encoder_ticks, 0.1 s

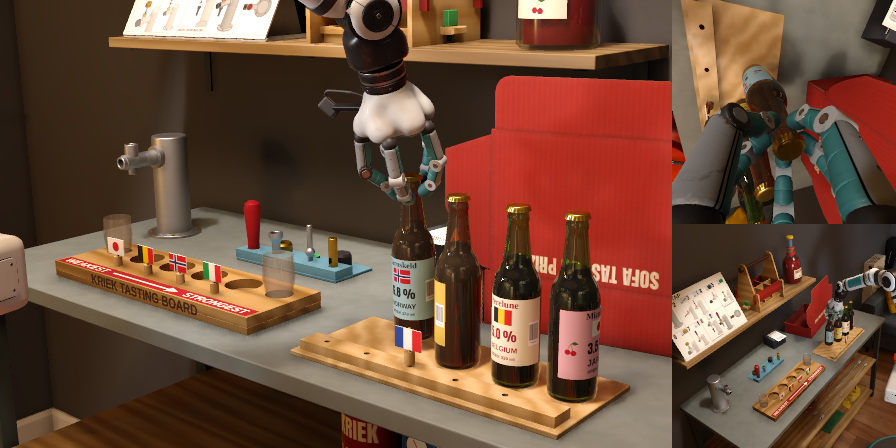R joints 32 29 92 12 41 15, 634 -322 236, 34 -5 -94, 52 -82 24, 22, tips 0 -19 146, 18 -6 147, 11 16 146, -12 15 146, -19 -7 147. Torso joints 712. Camera -522 -933 510, 82 52 -24, 53 -85 -2
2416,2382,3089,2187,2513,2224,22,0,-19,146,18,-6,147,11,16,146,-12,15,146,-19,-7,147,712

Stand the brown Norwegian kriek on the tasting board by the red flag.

2405,2351,3082,2174,2547,2249,8,0,-8,140,-1,1,135,0,0,136,0,0,136,0,1,135,712
